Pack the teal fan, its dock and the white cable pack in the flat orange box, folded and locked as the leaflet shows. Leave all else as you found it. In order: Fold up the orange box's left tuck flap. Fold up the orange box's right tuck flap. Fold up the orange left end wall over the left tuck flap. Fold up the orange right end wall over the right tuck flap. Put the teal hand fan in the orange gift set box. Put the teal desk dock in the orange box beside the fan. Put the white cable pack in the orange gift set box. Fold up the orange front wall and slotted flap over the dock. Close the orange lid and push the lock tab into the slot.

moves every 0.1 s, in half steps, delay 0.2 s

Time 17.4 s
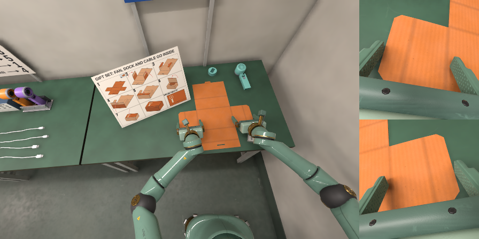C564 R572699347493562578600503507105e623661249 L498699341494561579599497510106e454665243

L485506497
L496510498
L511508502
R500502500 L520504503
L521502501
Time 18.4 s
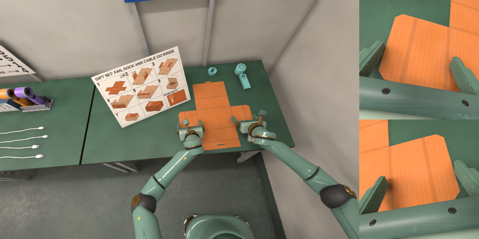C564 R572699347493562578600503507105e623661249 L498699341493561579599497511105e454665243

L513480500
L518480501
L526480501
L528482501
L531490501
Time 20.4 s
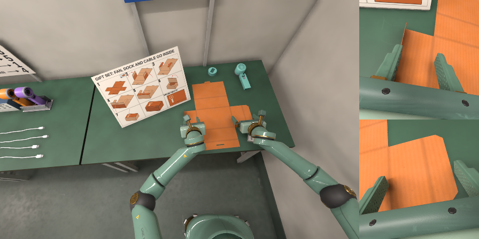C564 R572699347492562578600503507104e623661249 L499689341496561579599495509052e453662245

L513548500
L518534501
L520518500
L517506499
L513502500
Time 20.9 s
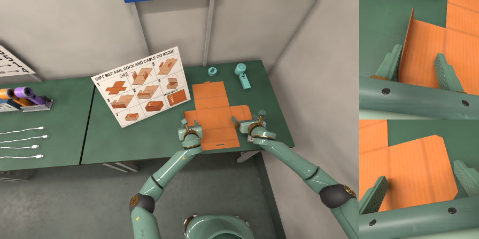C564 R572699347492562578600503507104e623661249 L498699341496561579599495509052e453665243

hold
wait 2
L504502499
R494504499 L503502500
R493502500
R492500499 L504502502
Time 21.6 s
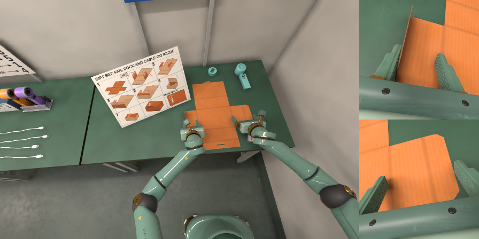C564 R572699347492562578600503507104e623661249 L499700341495561579599496510053e455665243

R492496499
R494492499
R506492501
R516496501
R516502501
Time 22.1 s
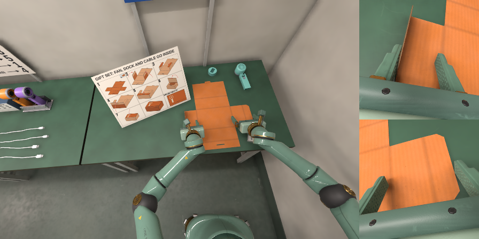C564 R572699347493562578600503507105e622661249 L499700341495561579599496510053e455665244

R506508501 L503502500499502498500
R492508499
R482504499
R480504497
R483500498
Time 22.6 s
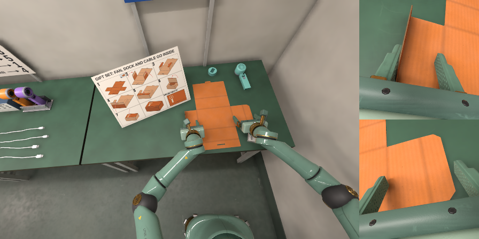C564 R573699347492562578600504507105e624661249 L500700341495561579599496509052e455665244

R486496498
R489490498
R490484500
R489482498
R486480498
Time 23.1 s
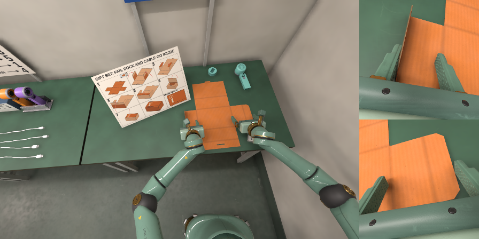C564 R572699347493562578600503507106e622661249 L499700342495561579599496509053e455665244

R482478499
R474480499
R470484497
R468490497
R466494498
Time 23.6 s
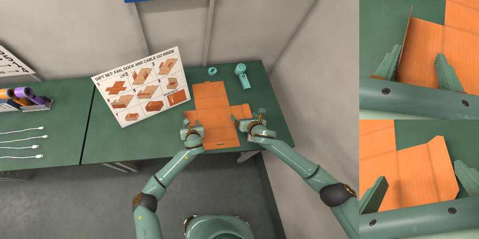C564 R569694347493562578600503507105e621659250 L499700342495561579599496509053e455665244

R468502497
R468508497
R469514499
R470518497
R475518497
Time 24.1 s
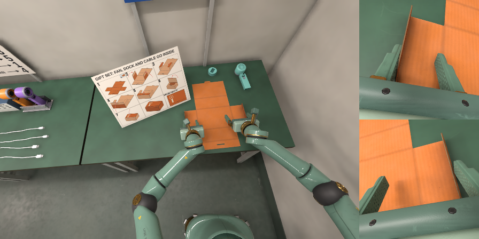C564 R561693346492562578600504507104e615659251 L499700342495561579599496509053e455665244

R483514498500500500475
R513492500501500502500
R541468501500500503465
R564460504
R569462505
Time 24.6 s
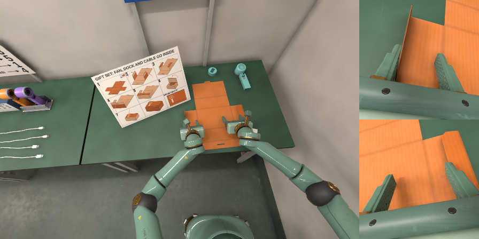C564 R556696346492562578600504507079e612660251 L499700342495561579599496509053e455665244

R564480504 L502502499
R551502504
R525528503
R503548500
R486548498
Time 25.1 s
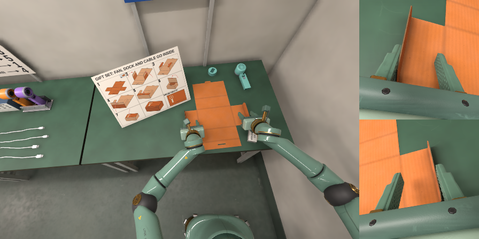C564 R573690347491562578600505507052e625658250 L500700342496561579600496509052e455665244

R482536496
R480518497
R483506498
R489502498
hold
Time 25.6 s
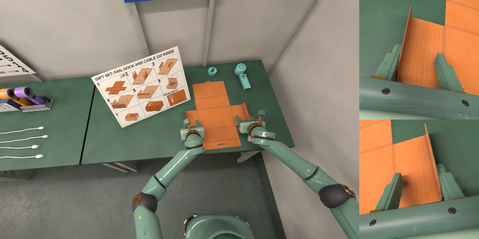C564 R570699347491562578600505507053e622661249 L500700341496561579600496509052e455665244

hold
hold
R493502500500498503500 L506502501
R494502505500496503500 L511500502
L510498500
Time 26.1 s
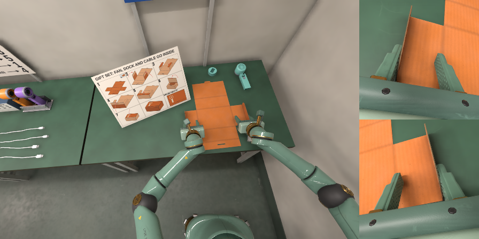C564 R570699347492562578600504507054e621661249 L500700341496561579600496509053e455665244

R494502502 L508492501499500496500
L506482501502500489500
L506474501502502483500
L507472500503502480500
L513470500503502480500
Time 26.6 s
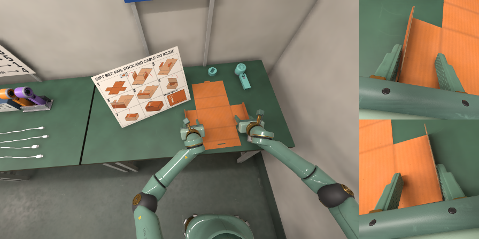C564 R570699348492562578600504507053e621661250 L500697342497561579599492510053e455665244

L518470501501502484500
L524470502500502490500
L533474500501508494500
L536478498503516498500
L539482498504522499500
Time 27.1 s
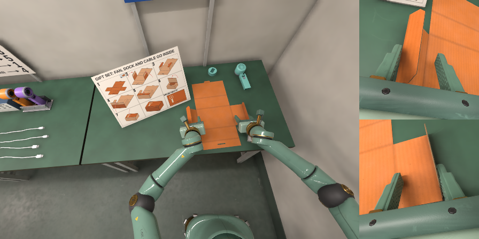C564 R570699348492562578600504508053e621661250 L503690342505560580598480509053e453663244

L542484499504522499500
L547486499504522499500
L552492498504520499500
L550500500504514499500
L548506501502510499500
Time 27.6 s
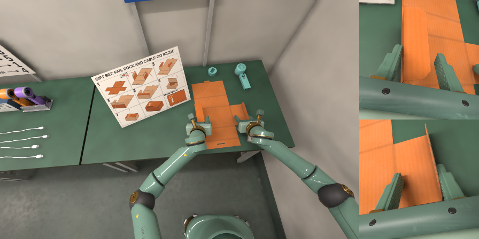C564 R569699348491562578600504508053e621661250 L515686342520557579597480489052e454661246

L544514502500506500500
L537520502
L528524501500500503500
L518524501500500507500
L510514500
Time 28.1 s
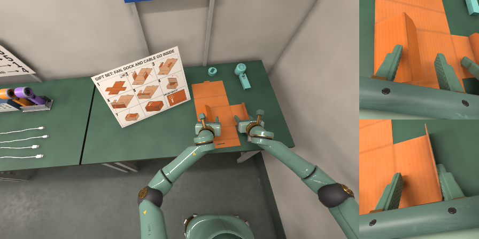C564 R569699348491562578600504508053e621661250 L526689342525556579597481483052e460662249

hold
hold
hold
L487484500499498506500
L473466498498496511516
L458464497497494515500
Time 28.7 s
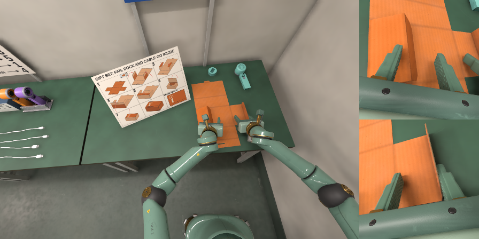C564 R569699348491562578600505508053e621661250 L528692342523557579597483483052e464663249

L446476496498492517534e482492499
L441498495498490517500
L437524493498490517520
L439544496499490516500
L446554496499492516500
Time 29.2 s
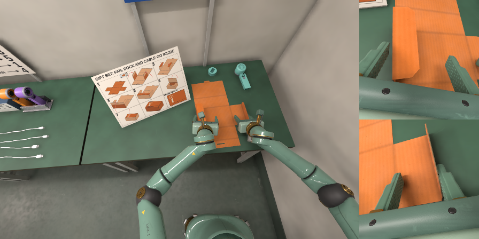C564 R569699348491562578600505508053e621660250 L517686341511561579599496489090e459661249

L462548496500494510500
L476538498499498506500
L489526498
L496516498
R494502499 L499512498
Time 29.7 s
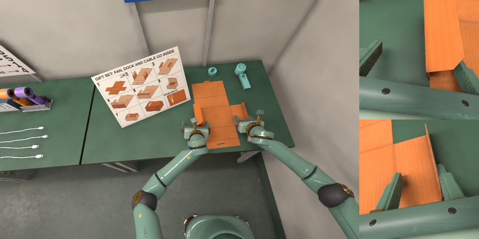C564 R569699348491562578600505508053e621661250 L505698340499562578600507495110e455663245

R492502499
R492498499
R493494498
R494484499500500510500
R494476499498500517500
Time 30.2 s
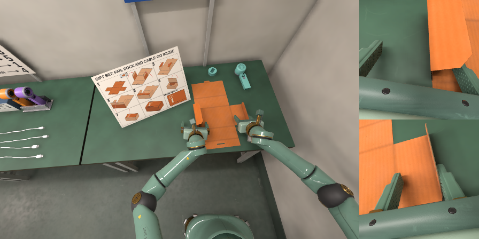C564 R569699348491562578600504508053e620660250 L504699340500561579600506495110e455663245

R492470499497498520500
R490468500499498518500
R483470501499500516500
R477470500500498510500
R469474496502490506500
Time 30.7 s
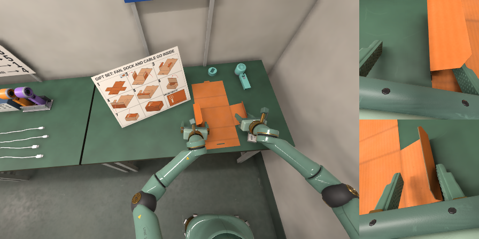C564 R569694348484561577598516508053e624660249 L504699340500561579600506495110e455663245

R462478493502484503500
R454484492502480503500 L499512498498500504500
R446490491502476503500
R439498489502476503500 L500512500
R448494494504480502500
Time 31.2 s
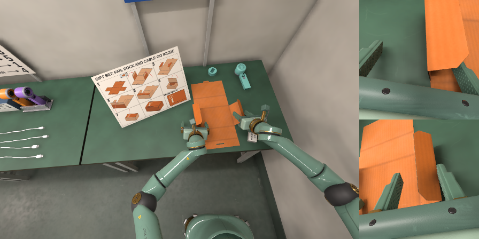C564 R563686347476559577597519516055e624657251 L504699340500561579600506495109e455663245

R451498492502484503500
R452506494501488502500
R456516495
R463520498
R473524498500500497500
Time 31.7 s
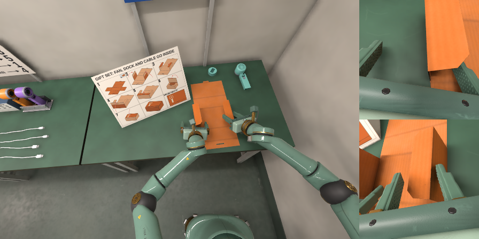C564 R548687344462556573592520533052e620656253 L504699340500561579600505495110e454664245

R482524499502500493500
R489516498501500494500
hold
hold
hold
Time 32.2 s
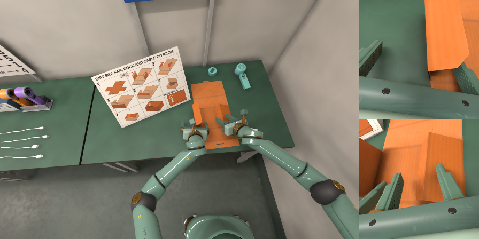C564 R541692344463557573593517533052e613658253 L504699340500561579600505495110e454664245

R498502504500498500500
R496506505
R496504505500498500500
R501498502
R508480501499502496500
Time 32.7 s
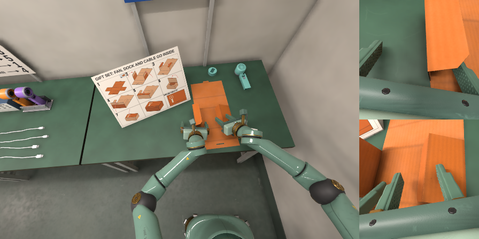C564 R541693344463557573592517534052e613658253 L504699340500561579600505495110e454664245

R517462502500504493500
R535452506500506490500
R553450507500508487500e526484505 L500506497
R563438510499512486500 L502480489
R563430510499518486510 L501450479
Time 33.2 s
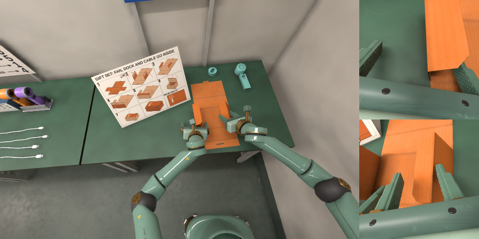C564 R547684345469559574594511531052e615655254 L504699340500561579600505495110e454664245

R560450502496530491500 L500426477
R561480494489542496519 L500422477
R558500491488546497500 L503424478
R557502489488546497510 L501428472
R558502486487548500500 L487450447
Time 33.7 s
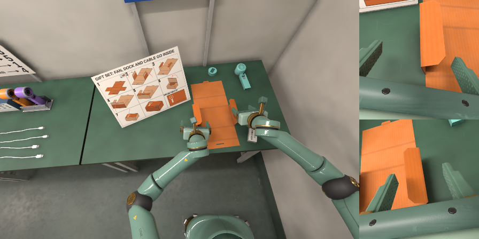C564 R563673346493565576600504506071e620651256 L505684335499562579600507495110e451661245

R559500485487548500506 L472472423
R558500486488548497500 L464484409
R553500487488544497500 L464486407
R533500490493528498500 L465488408
R512500496 L469488416
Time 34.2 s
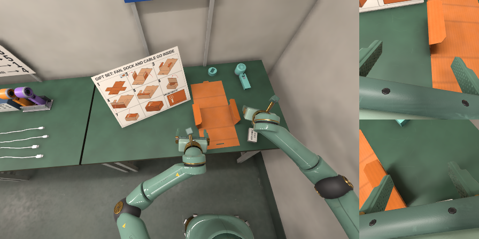C564 R579673343524573564593501464087e614651256 L499674317499562579600507495110e442659239

L480490447
L493496480
hold
hold
R500498497
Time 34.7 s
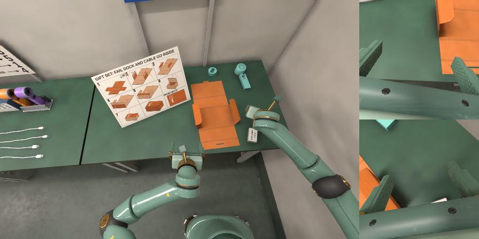C564 R582674342530574560590500456087e612651257 L494673303499562578600508495110e432658230

B501500500
B503500501
B505499501
B507499501
B509499501
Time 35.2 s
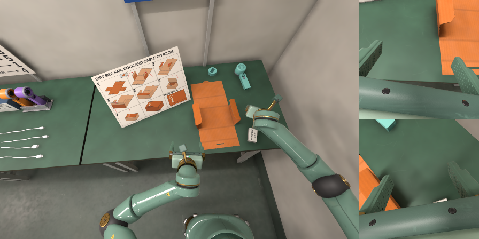C564 R581674343530574560590500456087e612651257 L494673303499562578600508495110e432658230

B511498502
B513498503
B515498503
B516497503
B518497503
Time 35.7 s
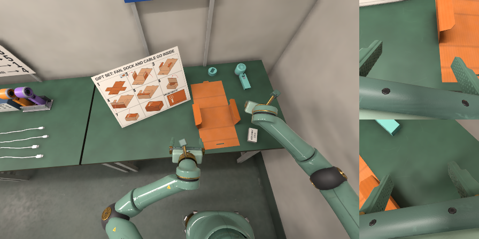C564 R581674349529574561590500457087e613651263 L494673309499562578600508496110e433658235

B519497503
B521497504
B522497504
B523496504
B524496504
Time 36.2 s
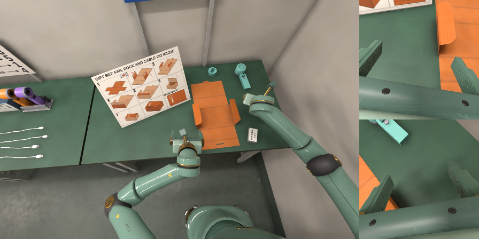C564 R581673360528574561591500458087e613651274 L494673318497562578600508497110e434658243

B525496505
B525496505
B525496505
B526496505
B526496504
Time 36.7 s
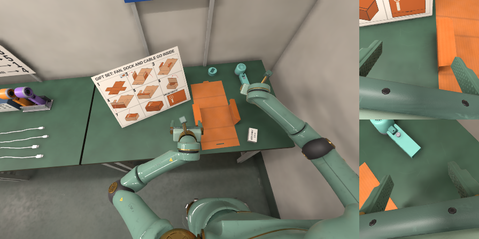C564 R580674373527574561591500460087e614651288 L494673331496562578600508499110e435658254

B526496504
B525497505
B525497505
B524496504
B523496504
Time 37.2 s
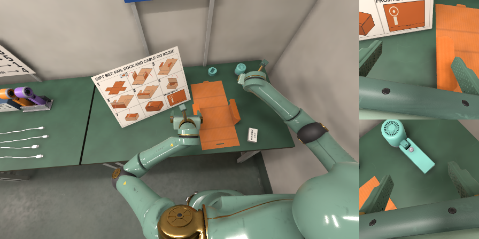C564 R579674388526574562592500461087e614651303 L494673344495562578600508501110e436658266

B522497504
B521497504
B520497504
B519497504
B517497503
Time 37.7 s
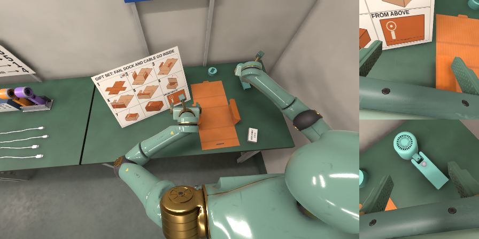C564 R577674400525574562593500463087e614651316 L493673355494562578600507502110e436658277

B515497502
B514498502
B512499502
B510499502
B508499502
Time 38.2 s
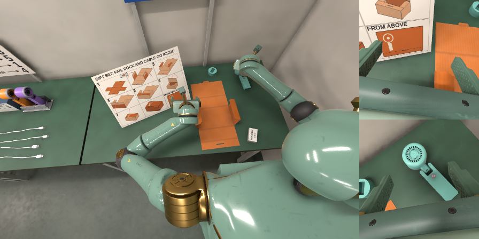C564 R577674409525574562593500463087e614651326 L493673363493562578600508503110e437658285

B505499501
B503499501
hold
hold
hold
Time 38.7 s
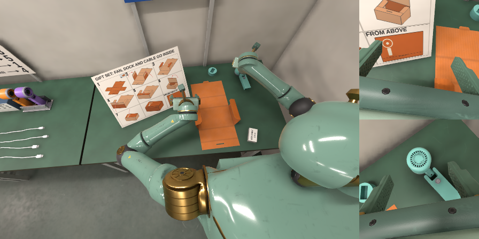C564 R576674412524574563593500464087e614651330 L492673366492562578600508504110e437658288

R510534523500498500500
R519570548
R522580556500498500500
R518570547501496502500
R514552535
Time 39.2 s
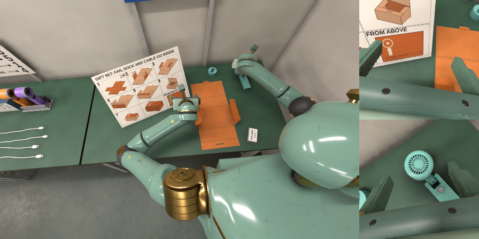C564 R579683419524574562594499465087e613650331 L492673366492562578600508504110e437658288

R511538524
R504520512
R502506503
hold
R502498499500500500460
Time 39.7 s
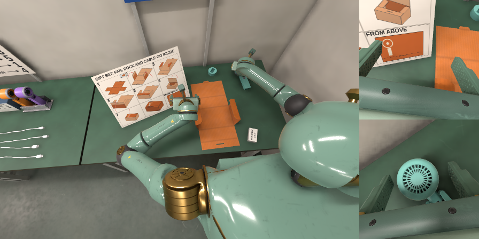C564 R581695426523574563594500466087e609648331 L492673366492562578600508504110e437658288

R500498500500500500460
R500498500500500500460
R499498498500500500460
R499498498500500500490
R500498500500500500490
R502498499500500500490
hold
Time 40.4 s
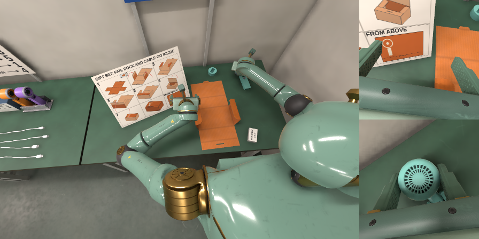C564 R581695426523574563594500466056e609648331 L492673366492562578600508504110e437658288

hold
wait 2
R496454495500496500500
R490408490500488500500
R484390479500478500500
R479394469500470500500
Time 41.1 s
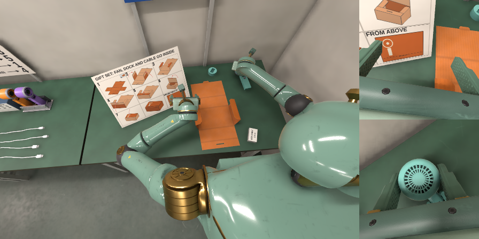C564 R581691426522574563595500467056e610648332 L492673366492562578600508504110e437658288

R470404455500466500500
R462416441499466498500
R453440425497466500500
R446462413498466501500
R443482405500466500500
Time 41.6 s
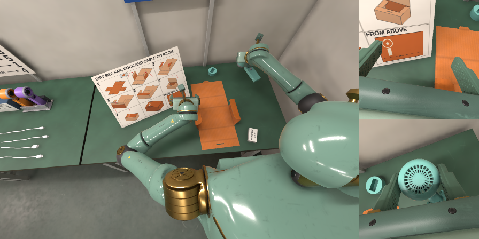C564 R574665416505574567600500493056e622646332 L492673366492562578600508504110e437658288

R441496402499466498500
R438500399497466500500
R438500399497464500500
R440502398497464500500
R443500398497464500500
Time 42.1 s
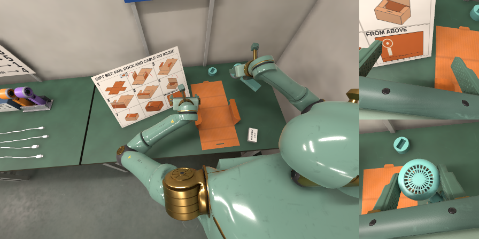C564 R559659391484574566597500524056e627652328 L492673366492562578600508504110e437658288

R441500396498466501500
R440500398498466501500
R440500398499464498500
R441500396499464498500
R443502395498464501500e469512496
